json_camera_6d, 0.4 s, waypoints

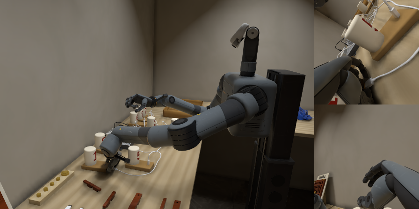R -128 15 1260, -42 56 -72, -80 -61 -1, 34, tips 17 22 124, 26 72 125, 6 72 125, -13 40 66. L -220 311 1145, -32 87 37, -19 33 -93, 14, tips 17 -25 107, 26 -67 109, 6 -44 75, -13 -40 67. Base. Camera 607, 3 -96 -26
{"right": {"position": [-0.128, 0.015, 1.260], "rotation": [0.441, -0.565, -0.698, -0.795, -0.606, -0.012], "gripper": 0.034, "thumb": [0.017, 0.022, 0.124], "index": [0.026, 0.072, 0.125], "middle": [0.006, 0.072, 0.125], "ring": [-0.013, 0.040, 0.066]}, "left": {"position": [-0.220, 0.311, 1.145], "rotation": [0.929, 0.367, -0.057, -0.185, 0.326, -0.927], "gripper": 0.014, "thumb": [0.017, -0.025, 0.107], "index": [0.026, -0.067, 0.109], "middle": [0.006, -0.044, 0.075], "ring": [-0.013, -0.040, 0.067]}, "base": [0.000, 0.000, 0.000]}

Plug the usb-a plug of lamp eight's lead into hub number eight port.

{"right": {"position": [-0.129, 0.015, 1.260], "rotation": [0.440, -0.565, -0.698, -0.796, -0.605, -0.012], "gripper": 0.035, "thumb": [0.017, 0.021, 0.124], "index": [0.025, 0.072, 0.125], "middle": [0.006, 0.072, 0.125], "ring": [-0.013, 0.040, 0.066]}, "left": {"position": [-0.220, 0.313, 1.146], "rotation": [0.929, 0.366, -0.057, -0.185, 0.327, -0.927], "gripper": 0.005, "thumb": [0.017, -0.030, 0.107], "index": [0.024, -0.059, 0.109], "middle": [0.006, -0.044, 0.075], "ring": [-0.013, -0.040, 0.067]}, "base": [0.000, 0.000, 0.000]}
